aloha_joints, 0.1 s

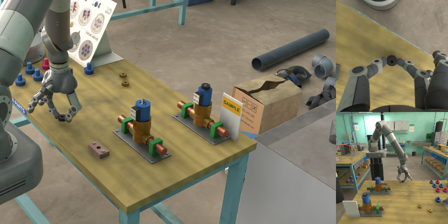R joints -26 52 19 97 -37 41 -62, 497 367 38, 0 0 -100, -36 93 0, 24, tips 0 -25 176, 30 110 168, 0 22 178, -30 110 169. Torso joints 874. Camera -273 -842 932, 62 58 -52, 71 -70 7
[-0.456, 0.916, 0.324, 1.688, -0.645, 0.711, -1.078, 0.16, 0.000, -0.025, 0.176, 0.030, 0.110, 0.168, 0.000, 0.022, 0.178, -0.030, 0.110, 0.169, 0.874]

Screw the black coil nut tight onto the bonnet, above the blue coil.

[-0.392, 0.857, 0.366, 1.710, -0.654, 0.773, -1.200, 0.06, 0.000, -0.017, 0.174, 0.030, 0.102, 0.173, 0.000, 0.011, 0.174, -0.030, 0.108, 0.170, 0.874]
